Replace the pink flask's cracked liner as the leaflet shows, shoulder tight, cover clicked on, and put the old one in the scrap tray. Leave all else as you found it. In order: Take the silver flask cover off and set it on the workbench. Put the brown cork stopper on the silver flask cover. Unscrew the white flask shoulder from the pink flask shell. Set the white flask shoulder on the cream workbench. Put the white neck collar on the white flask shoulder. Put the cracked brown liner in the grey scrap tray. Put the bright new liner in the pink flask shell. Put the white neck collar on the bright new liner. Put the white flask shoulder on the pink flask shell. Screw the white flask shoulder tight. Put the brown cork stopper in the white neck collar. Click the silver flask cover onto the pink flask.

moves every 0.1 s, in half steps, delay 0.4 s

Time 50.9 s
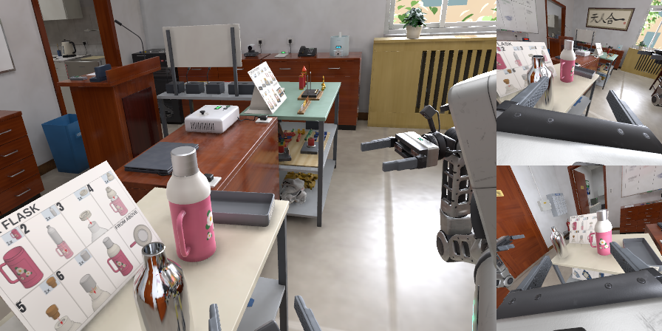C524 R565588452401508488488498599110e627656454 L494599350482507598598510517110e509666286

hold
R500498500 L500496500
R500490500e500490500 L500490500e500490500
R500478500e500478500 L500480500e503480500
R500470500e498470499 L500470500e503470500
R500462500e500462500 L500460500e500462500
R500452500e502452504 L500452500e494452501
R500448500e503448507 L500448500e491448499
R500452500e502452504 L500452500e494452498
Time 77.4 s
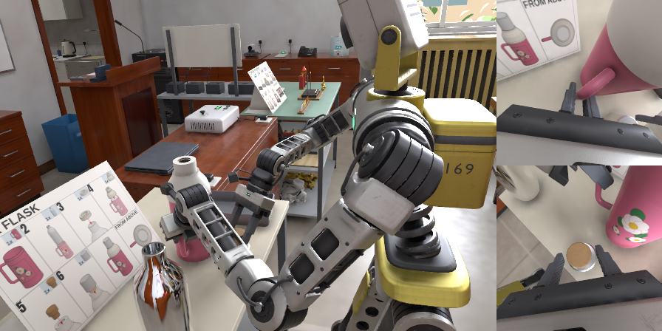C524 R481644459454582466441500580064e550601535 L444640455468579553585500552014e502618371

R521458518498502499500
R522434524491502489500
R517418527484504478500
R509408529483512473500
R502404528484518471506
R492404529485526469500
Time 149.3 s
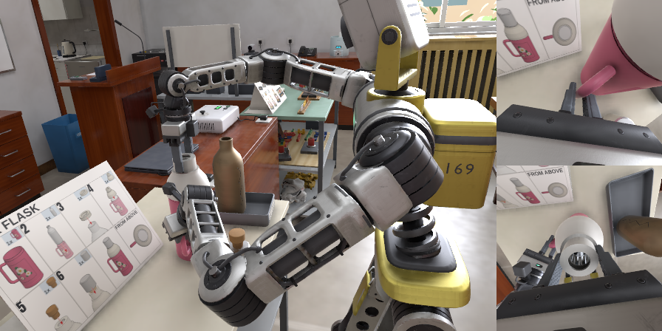C524 R450599479500600500546500589060e512542513 L446640456466579551583499556014e486599358

R499504502500616500500
R499504502500608500513
R499504502500568500500
R500502500500524500500
hold
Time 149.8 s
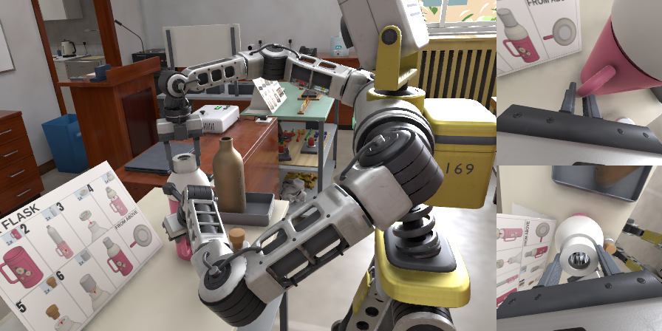C524 R450599479500600500600500499060e513539513 L446640456466579551583499556014e486599358

R500498500500492500500
R500498500500452500500
R500500500500408500500
R500502500500388500500
R500502500500386500500
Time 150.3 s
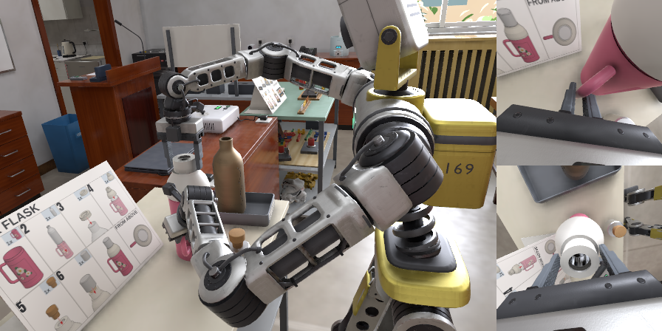C524 R450599479500600500596500472073e513539512 L446641455466578552583499556014e486599358

R499500502500386500500
R500498500500386500500
R500500500499386502500
R500502500499386502500
R500500500500386500500e502500501
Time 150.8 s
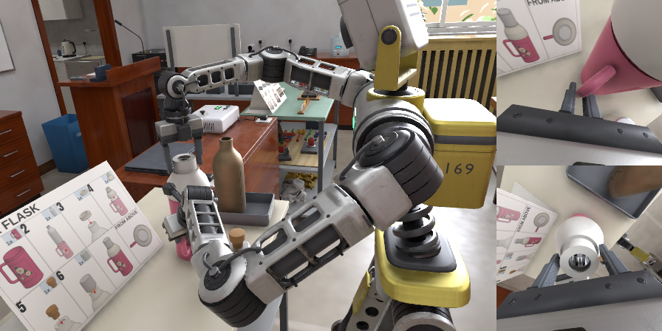C524 R450599479501600500576499565073e512542513 L446641455466579552583499556014e486599358

R501500498500386500500
R500500500500386500500
R502502501500386500500
R500500500499386502500
R500498500499386502500
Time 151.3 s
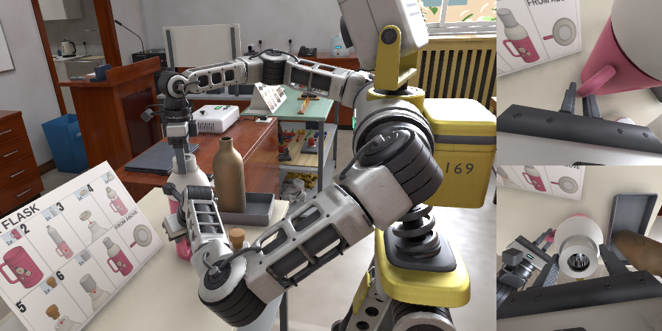C524 R450599479500600500477500597073e512544514 L446640455466579551583499556014e486598358

R500500500502386501500
R500500500502386501500
R500500500500386500500
R500500500500386500500
R500500500500386500500
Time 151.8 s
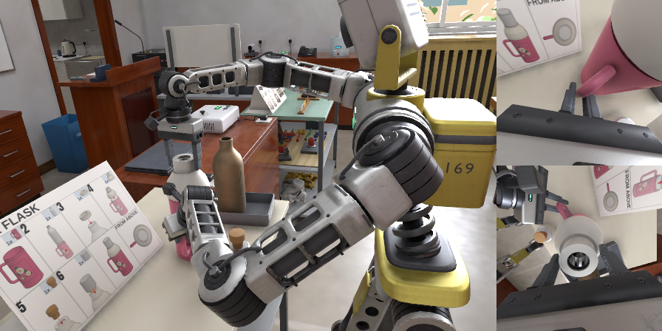C524 R450600479500600500403500525073e512546515 L446640455466579552583499556014e486598358

R500500500500386500500
R500500500500388500500
R500500500500394500460
R500500500500434500460e500498500
R500500500500478500460
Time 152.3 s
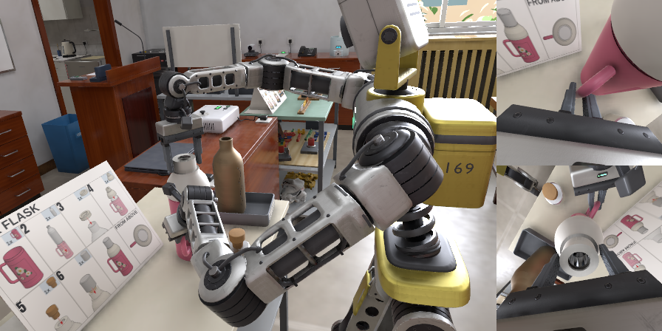C524 R450599479500600500433500426073e512548515 L446641455466579552583499556014e486599358

R502500501500498500490
R500500500500500500490
R500500500500500500490
hold
hold
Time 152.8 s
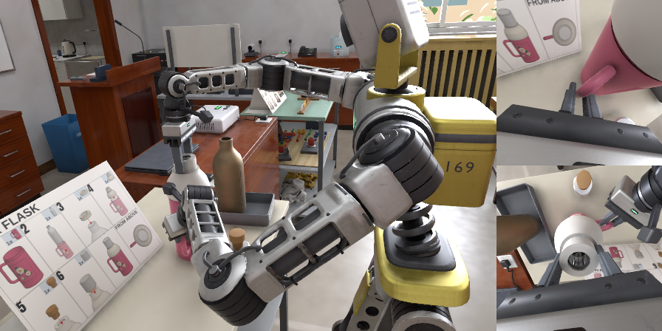C524 R450599479500600499478499402059e512549515 L446640456466579551583499556014e486598358

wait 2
R500502500500548500500
R500502500500598500500
R502502501500614500500
R502502501500612500500
R500502500500612500500e501492498
R500502500500614500500
R500502500500616500500
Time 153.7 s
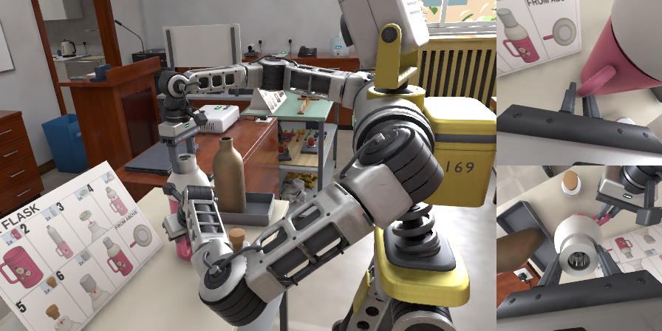C524 R450600479500600500436500423059e512548515 L446641455466578552583499556014e486598358

R500502500500614500500
R500502500500614500500
R498502499498614499500e501486496
R498502499498614499500
R498502499500614500500
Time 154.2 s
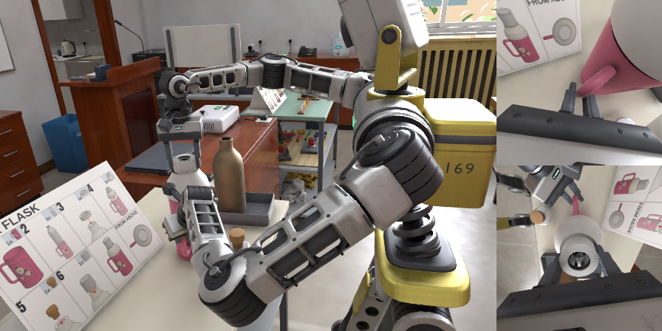C524 R450600479499600500402499521059e512546515 L446641455466579552583499556014e486599358

R498502499500614500500
R499502502500614500500
R499502502500614500500
R499502502500614500500
R499502502500614500500
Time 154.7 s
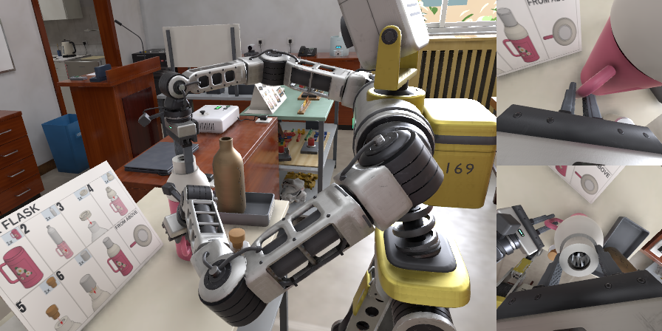C524 R450600479500600501474499596059e512544514 L445640456466579551583499556014e486599358

R499502502500614500500
R499502502500614500500
R498502503500614500500
R498502503500616500500
R498502503500608500513
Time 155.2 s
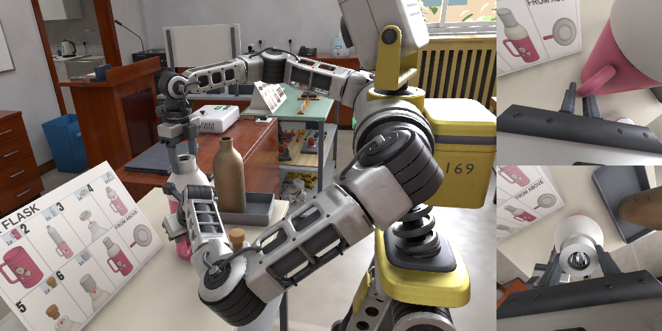C524 R450600479501600500573499568059e512542513 L446640456466579551583499556014e486598358

R499502502500566500500
hold
R502500501500502500500
R502500501500492500500
R500500500500452500500
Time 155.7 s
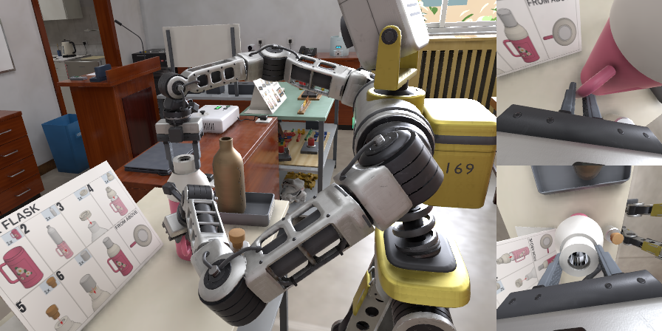C524 R450600479501600500596499473073e512540513 L446640456466579551583499556014e486599358

R500500500500408500500
R500500500499390502500e500502503
R500500500499386502500
R500498500502386501500
R500500500502386501500
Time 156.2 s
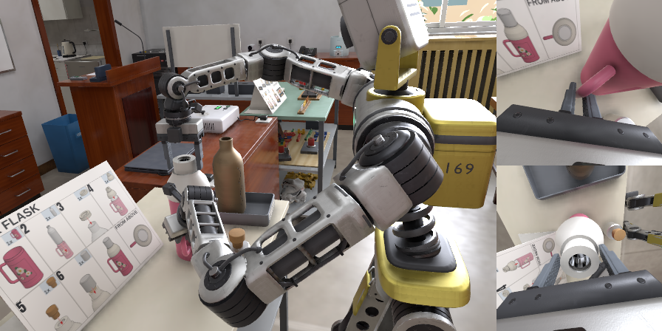C524 R450600479501600500600499495072e512541513 L446641455466578552583499556014e486599358

R500500500500386500500
R500500500500386500500
R500500500500386500500
R500500500500386500500
R500502500500386500500
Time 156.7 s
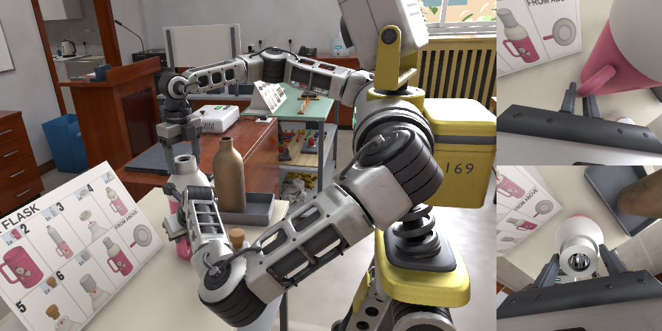C524 R450600479500600501551499586072e512543514 L446640455466578552583499556014e486599358

R498500499499386502500
R500500500499386502500
R500500500500386500500
R500500500500386500500
R500500500500386500500e500500500
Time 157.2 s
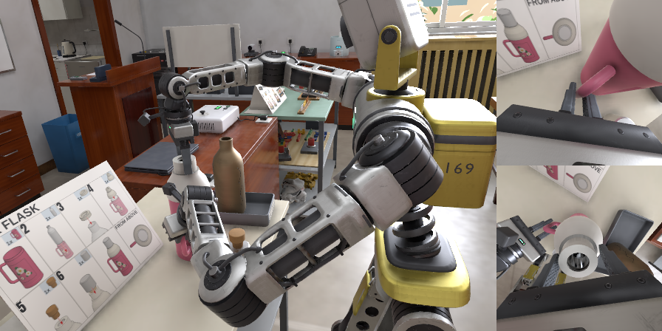C524 R450600479500600500448500585072e512546515 L446640455466578552583499556014e486599358

R500500500502386501500
R500500500502386501500
R500500500500386500500
R500500500498386499500
R500500500500386500500
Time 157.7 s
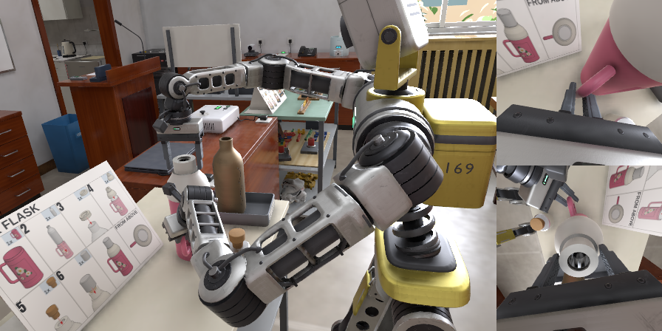C524 R450600479500600500400500493072e512547515 L446640456466579552583499556014e486598358

R500500500500394500460
R500500500500434500460
R500500500500478500460
R500500500500498500490
R500500500500500500490
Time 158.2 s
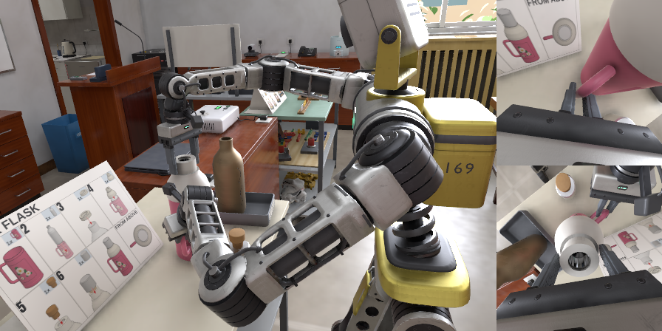C524 R450600479500600500460500408071e512549515 L446640455466578552583499556014e486598358

R500500500500500500490
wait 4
R502500501500544500500
R502502501500586500500
R500502500500600500500
R500502500500600500500e503488500
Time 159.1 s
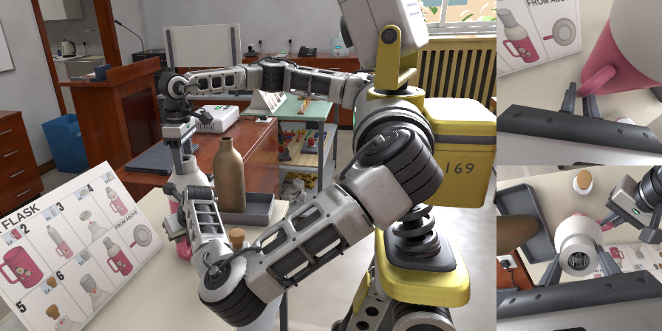C524 R449600479500600500478500402059e511549515 L446640456466578552583499556014e486598358

R500500500500600500500
R500500500500600500500
R500500500500600500500
R500500500500600500500
R500500500500600500500
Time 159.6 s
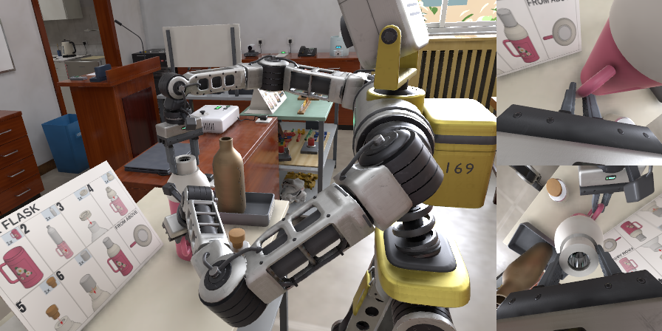C524 R450600479500600500415500448059e512547515 L446641455466578552583499556014e486599358

R500500500500602500500
R500500500500602500500
R498500499500600500500
R498500499500600500500
R500500500500600500500
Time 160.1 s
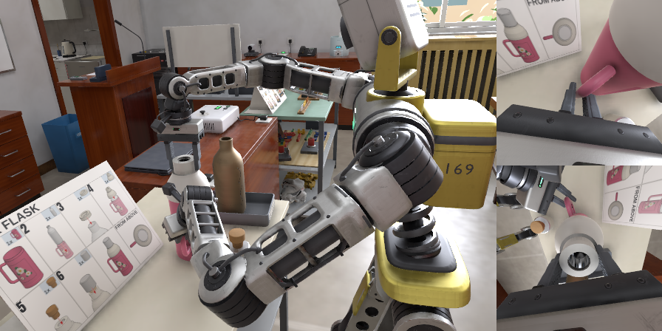C524 R450601479500600500408500540059e512546515 L445640456466579552583499556014e486599358

R500500500500600500500
R499500502500602500500
R497500500500602500500e501486496
R499502502500598500500
R499502502500580500500
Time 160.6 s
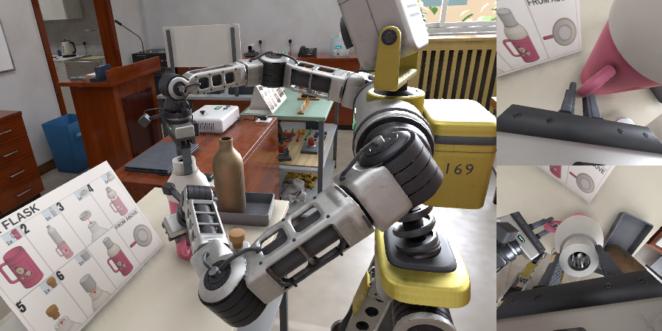C524 R450601479500600500481500598059e512545514 L445640456466579551583499556014e486599358

R499502502500562500500
R499502502500544500500
R499502502500532500500
R499502502500528500500
R499502502500528500500
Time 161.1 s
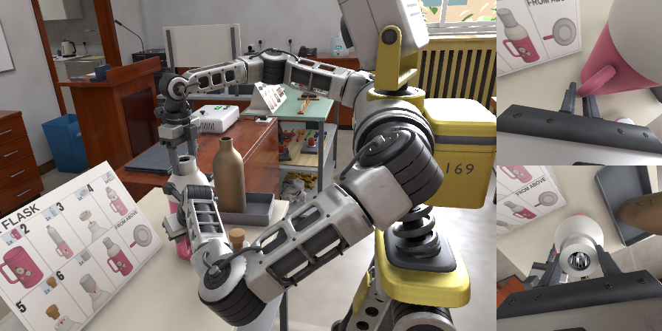C524 R450601479500600500562500579059e512543514 L446640456466579551583499556014e486599359

R499502502500528500500
R499502502500528500500
R500502503500528500500
R500502503500528500500
R499502504500528500500
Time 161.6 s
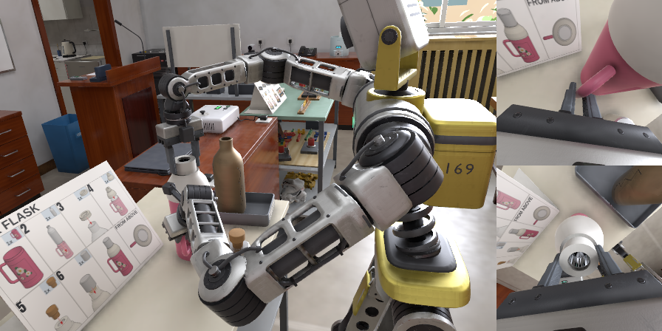C524 R450601479500600500583499556059e512542513 L445640456466579551583499556014e486599358

R498502503500528500500
R499502502500522500500
R500502503500516500500
R500502503500512500500
R499502504500512500500
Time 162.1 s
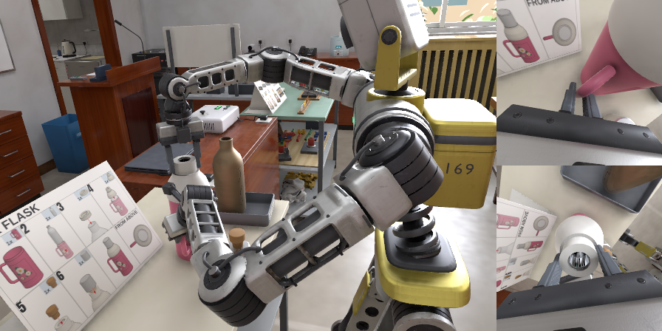C524 R450601479500600500594500534059e512542513 L445640456466579551583499556014e486598358

R498502503500512500500
R498502503500514500500
R500502503500514500500
R500502503500512500500
R499502504500512500500
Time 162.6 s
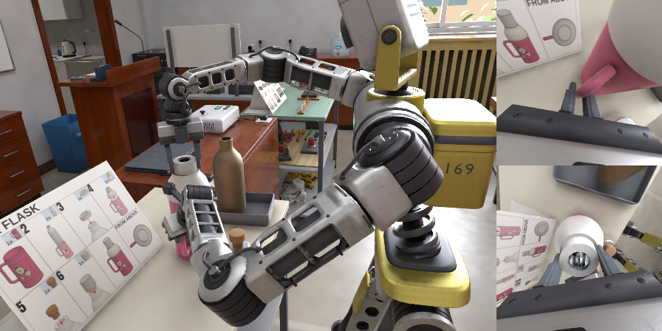C524 R450601479500600500597500523059e512541513 L445640456466579551583500556014e486598358

R498502503500514500500
R500500500500498500500 L500500500500500500500
L502500501
hold
hold
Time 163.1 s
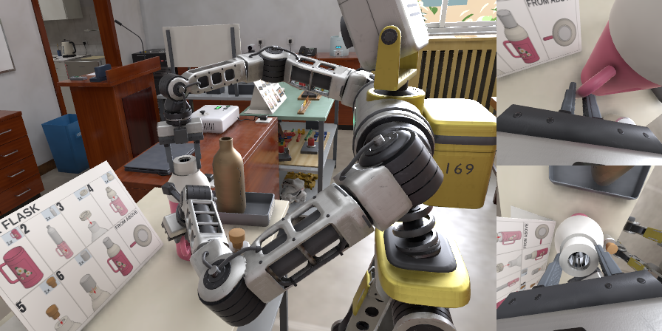C524 R450601478500600500599500517059e512541513 L445640456466579551583499556014e485598358

hold
R500500500500498500520
hold
hold
hold
R500488500
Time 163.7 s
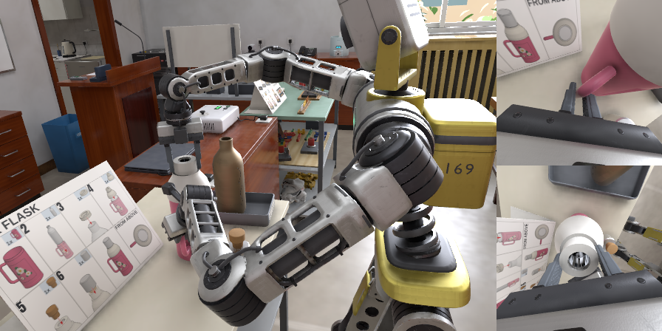C524 R450601478500600500599499517063e512541513 L445640456466579551583499556014e486599358

R500462500500498500500
R507446500501484506500
R524448500501460513500
R543462499501442518500
R557478497502434521500
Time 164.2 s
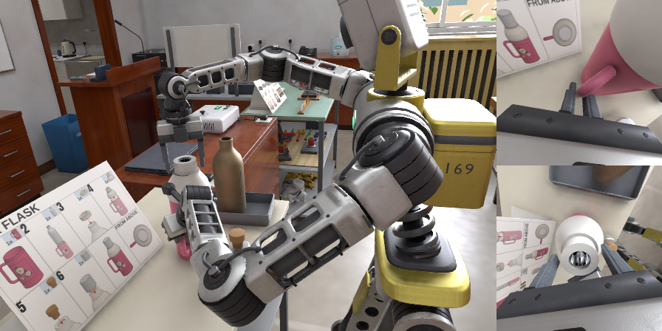C524 R450597478501600500598499518079e513540513 L445640456466579552583499556014e486599358

R563496491502434521496
R566512484505434521500
R567530479506434522496
R565546475508436523500
R562562473510438524495e533524534
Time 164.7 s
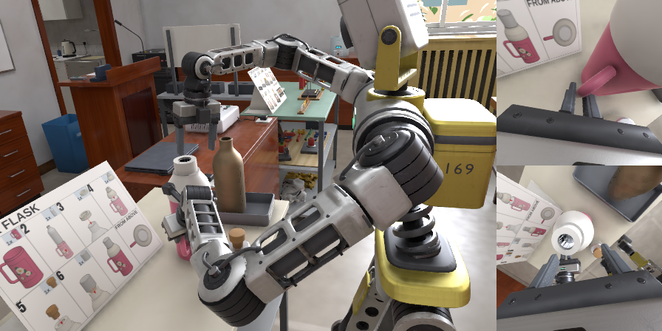C524 R462589478483599498575514565075e524535527 L445640456466579552583500556014e486599358

R557576470511440525500
R552584466512446524500
R546588467514452525500
R536590467516460526500
R528590468516470526500e468558486
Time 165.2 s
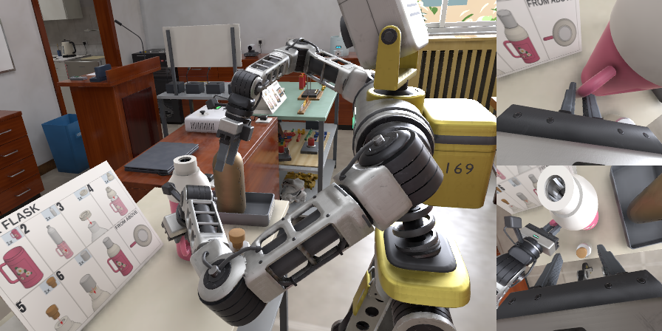C524 R479603471464593490519518596066e534542538 L445640456466579551583500556014e486598358

R520580472514478522497e465556480
R510558480510486517500
R501536488505494511500
R498518496504498505500
R498506499
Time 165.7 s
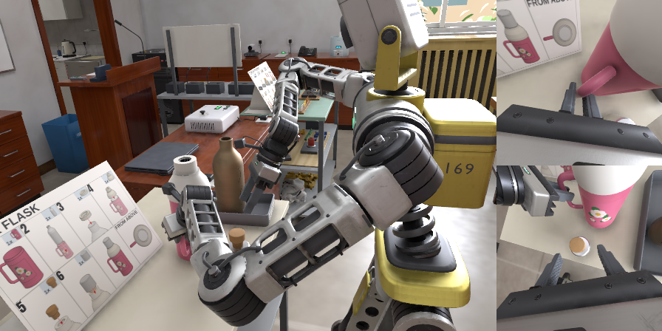C524 R489627462448584488482503598063e528556536 L445640456466579552583499556014e486598358

hold
hold
hold
R486518499
R472534497497502500500
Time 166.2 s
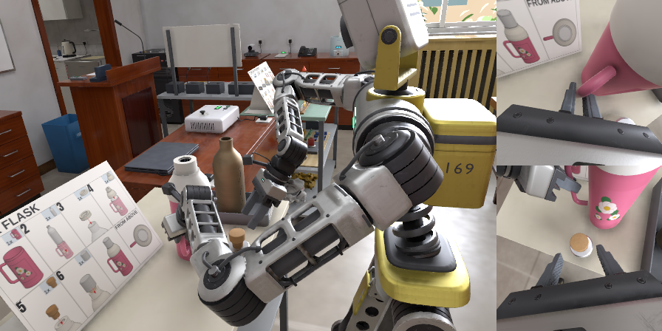C524 R489632461444582489479499598063e526561534 L445640456466579552583500556014e486598358

R472540494
R474538496e488520486
R478530496e488512486
R484520498e493508493
R493512500
R498504499
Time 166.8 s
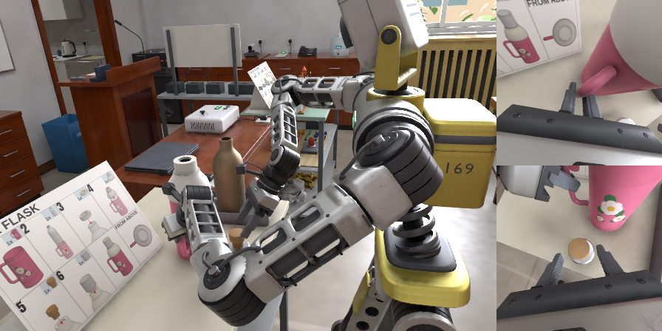C524 R483641460444582488480500598063e524566531 L445640456466579552583500556014e486598358

hold
R500498500500500500460
R500500500500500500460
R500500500500500500460
R500500500500500500490
